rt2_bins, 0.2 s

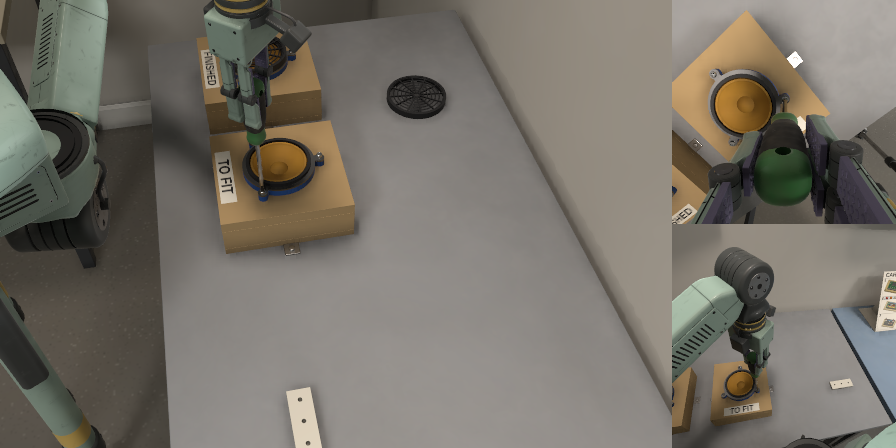R 493 -60 256, 0 0 -100, -93 -38 0, 31. Base. Camera 124 -688 873, 40 50 -77, 78 -63 0

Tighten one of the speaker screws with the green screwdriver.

0 128 127 128 128 128 45 216 128 128 128
